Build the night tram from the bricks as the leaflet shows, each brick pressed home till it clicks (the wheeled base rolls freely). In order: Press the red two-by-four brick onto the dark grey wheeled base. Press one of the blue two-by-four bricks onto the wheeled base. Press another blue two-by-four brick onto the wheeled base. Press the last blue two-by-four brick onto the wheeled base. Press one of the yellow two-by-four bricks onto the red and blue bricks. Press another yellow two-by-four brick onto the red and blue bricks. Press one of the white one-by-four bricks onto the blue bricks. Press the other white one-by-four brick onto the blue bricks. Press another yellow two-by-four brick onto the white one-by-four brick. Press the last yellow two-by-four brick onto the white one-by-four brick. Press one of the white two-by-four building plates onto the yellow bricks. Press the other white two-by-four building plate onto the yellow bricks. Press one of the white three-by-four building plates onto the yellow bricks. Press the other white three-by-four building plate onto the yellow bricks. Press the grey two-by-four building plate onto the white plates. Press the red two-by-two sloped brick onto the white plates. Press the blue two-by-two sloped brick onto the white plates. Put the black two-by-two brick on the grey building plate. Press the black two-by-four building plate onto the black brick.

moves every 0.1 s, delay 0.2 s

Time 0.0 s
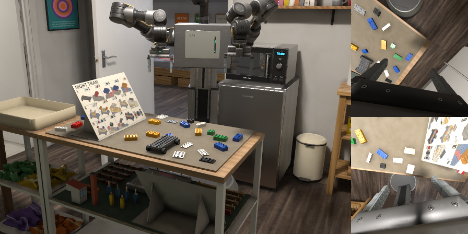C517 R480587751500600500401500515110e423508770 L577577687500600500599500485110e617497735

hold
R500497500 L500497500
R500490500e500490500 L500490500e500491500
R500481500e500481500 L500481500e500481500
R500475501e500476500 L500475501e500475500
R500475501e500476500 L500475501e500476501
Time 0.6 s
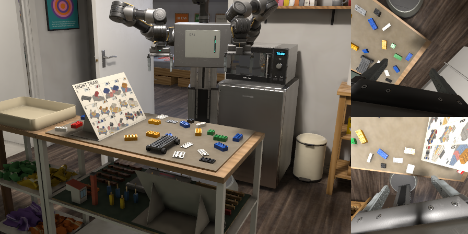C517 R480584751500600500401500515110e423506770 L577574687500600500599500485110e617495735

R500477500e500478500 L500478501e500478500
R500484500e500482499 L500484500e501482499
hold
hold
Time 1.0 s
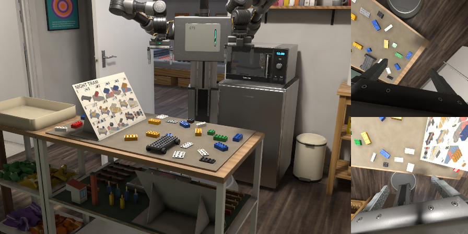C517 R480575751500600500401500515110e423497770 L577565688500600500599500485110e617485735

hold
hold
R500499500
hold
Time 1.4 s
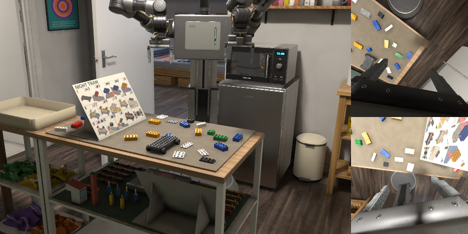C517 R480574751500600500401500515110e423494770 L577564687500600500599500485110e617483735

B500500497
B500500490
B500500480
B500500471
R498500501 L498499500 B500500462
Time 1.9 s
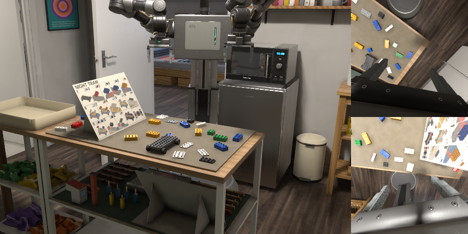C517 R479574752500600500401500516110e421494773 L575564687500600500599500484110e614483733

L497499500 B500500454
B500500447
R499500501 B500500440
B500500433
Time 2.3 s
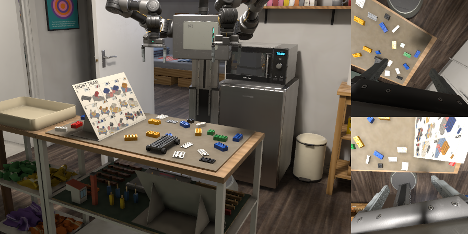C517 R470574760500600500404500526110e415494785 L558564685500600500596500474110e604483727

B500500428
B500500424
L499499501 B500500421
R500499501 B500500419
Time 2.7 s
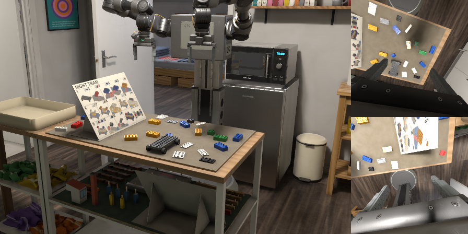C517 R453574779500600500412500547110e405494821 L523564686500600500588500453110e573483717

L500500501 B500500418
B500500418
B500500418
B500500421
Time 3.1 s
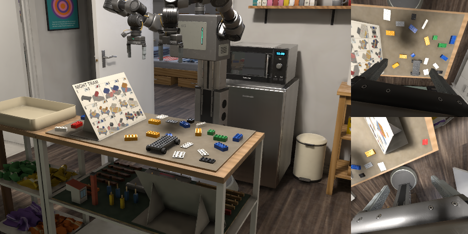C517 R441574801500600500424500565110e403494847 L490564695500600500576500435110e549483715

B500500424
B500500427
B500500434
B500500440
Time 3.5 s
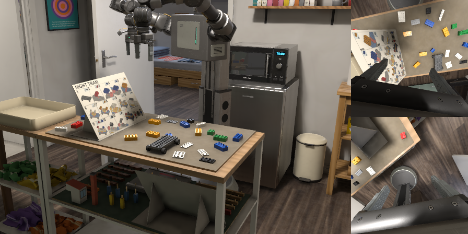C517 R435574828500600500441500581110e409494882 L457564714500600500559500419110e519483718

R501500499 B500500447
B500500454
L501500499 B500500462
B500500471
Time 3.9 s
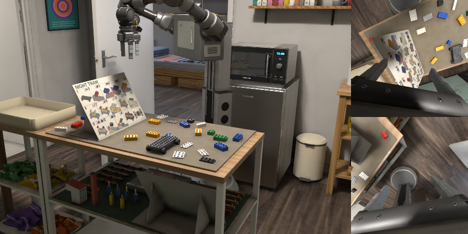C517 R434574851500600500459500591110e420494911 L433564735500600500541500409110e493483727

L501499498 B500500481
R501499498 B500500490
L502500498 B500500494
R500500498 B502500490
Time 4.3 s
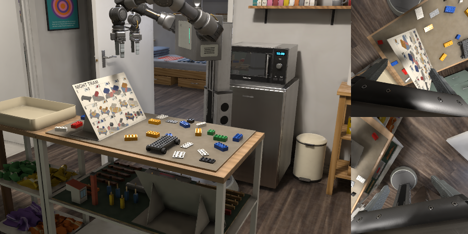C517 R435574859500600500466500594110e425494918 L425564744500600500534500406110e486483731

B504500480
B506500468
L497500503 B508500458
R499500503 B509499448
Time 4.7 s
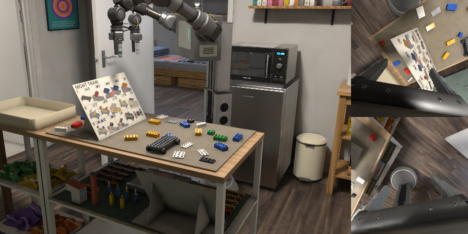C517 R435574862500600500469500595110e426494922 L422564747500600500531500405110e482483732

L499500502 B510499441
B512499434
B514499428
R500500501 B514499424
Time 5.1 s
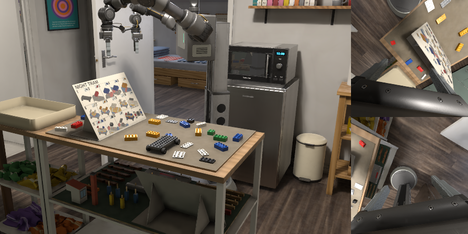C517 R435574878500600500484500599110e436494938 L404564766500600500516500401110e462483743

L499500502 B514499421
B515499420
B515499420
B514499423
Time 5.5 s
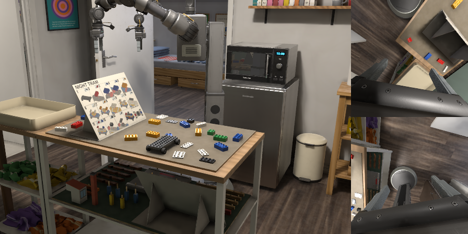C517 R440574901500600500506500600110e454494960 L385564799500600500494500400110e436483763

B513499427
B512499432
B511499439
B510499446
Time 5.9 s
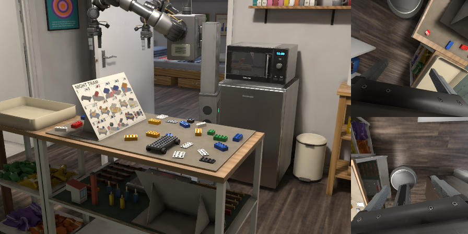C517 R451574923500600500529500596110e478494977 L373564837500600500471500404110e415483790

L500500498 B508499456
B506499466
R500499498 B504500477
R500499497 B503500487
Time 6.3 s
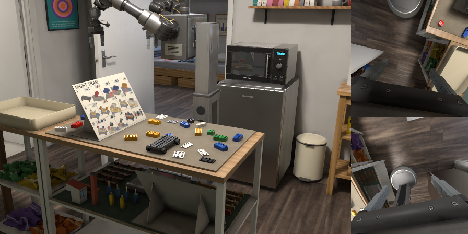C517 R461574937500600500544500590110e497494985 L371564865500600500456500410110e404483812

R499499497 L500499497
hold
hold
hold
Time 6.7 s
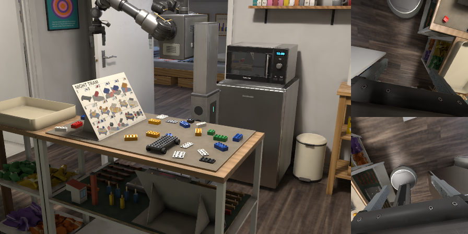C517 R464574940500600500548500588110e502494987 L371564872500600500452500412110e401483818

hold
hold
hold
R500500500
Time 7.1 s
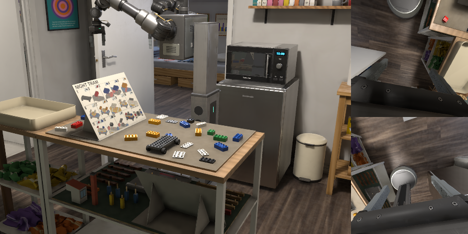C517 R464574940500600500548500588110e502494987 L370564871500600500452500412110e401483817

hold
hold
hold
L500503497500499500460
L499507493500498499460
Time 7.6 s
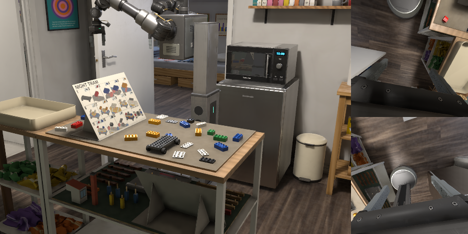C517 R464574940500600500548500588110e502494987 L370564871500600500452500412110e401483817

L497515486501495499460
L495522479501493498460
L494530470502491498460
L493537464503490497473
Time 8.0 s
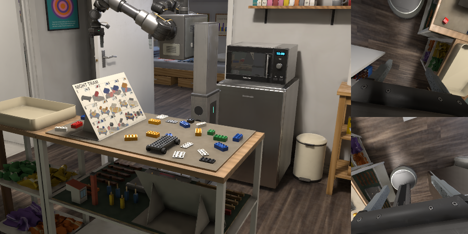C517 R464574941500600500548500588110e502494987 L370568868501600501456501410081e399485814

L493543457504489496500
L493545454505490495500
L493545452507490495500
L493544451508490496500e494544438
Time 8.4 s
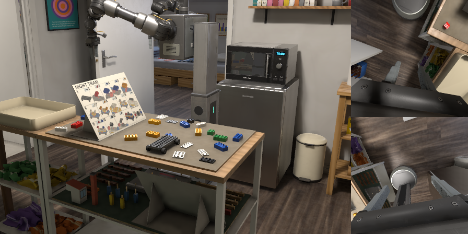C517 R464574940500600500548500588110e502494987 L367583853506600505469507405046e392495799

L493542449509491496500e500546436
L493541448509492497500
L494539447509494500500
L495536446508497502500
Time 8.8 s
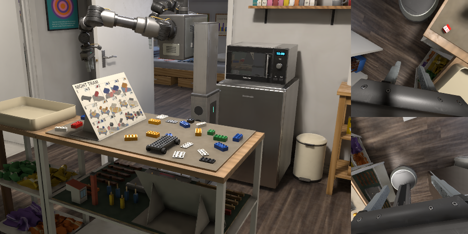C517 R464574940500600500548500588110e502494987 L363603830511598519484521403046e390516769

L495534443507500504500
L495532442505503506500
L496530439502507508500
L497527438500511509500
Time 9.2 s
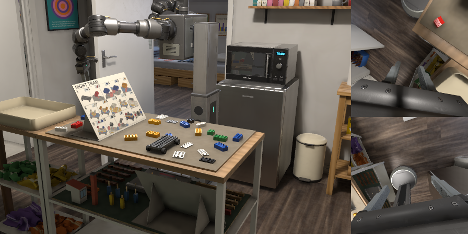C517 R464574940500600500548500588110e502494987 L361616811507596528485529406046e395524753

L498524435497516510500
L500522434495520511500
L502518433493525511500
L503515433491529510500
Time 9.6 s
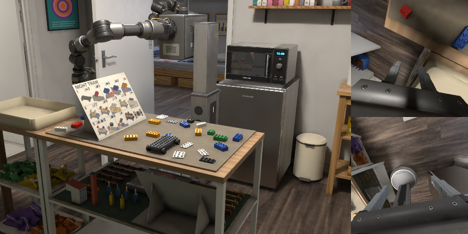C517 R464574940500600500548500588110e502494987 L359628782499597526461523411046e407531735

L505512434490532508500e518509482
L506511436490536507500
L508510438491539506500
L508509441491542505500
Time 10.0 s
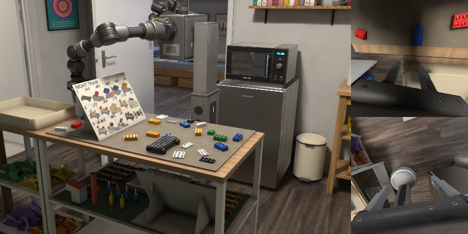C517 R464574940500600500548500588110e502494987 L360633758496599517429509430046e413533729

L509509442491545504500
L509510446492545503500
L509513451493544501500
L508517458494541499500
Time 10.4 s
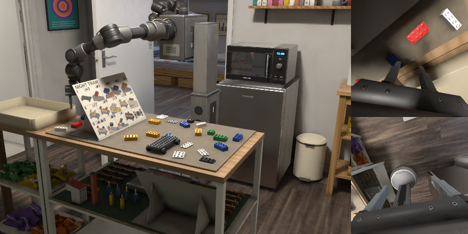C517 R464574940500600500548500588110e502495987 L364637731497600507401497489046e419536723

L505520470495532499500
L503522480496522499500e492513508
L501518491
L501514497
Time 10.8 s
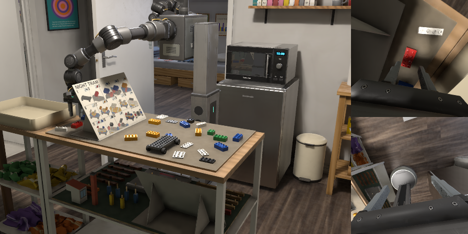C517 R464574940500600500548500588110e502495987 L366644719499600502405499532046e417537725

L500507501
hold
hold
hold
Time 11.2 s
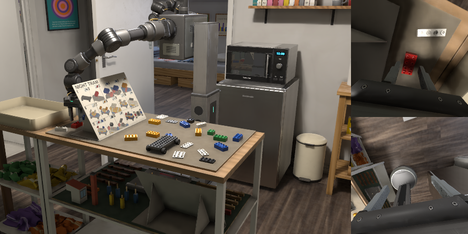C517 R464574940500600500548500588110e502494987 L366649717500600500407500537046e415541727

hold
L501502500
L501505501
L501509501500501499500
L501512501
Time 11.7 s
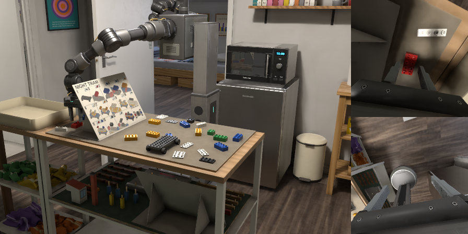C517 R464574940500600500548500588110e502494987 L366650717500600500407500537046e416541727

L501512500
L500509500
L500504500
hold
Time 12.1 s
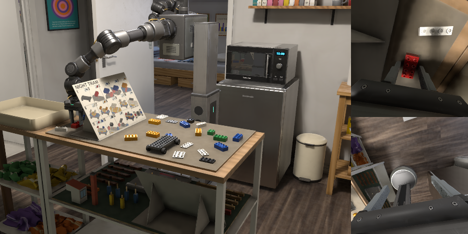C517 R464574940500600500548500588110e502494987 L367654718501600500407501538046e414543728

hold
L500500500500500501474
hold
hold
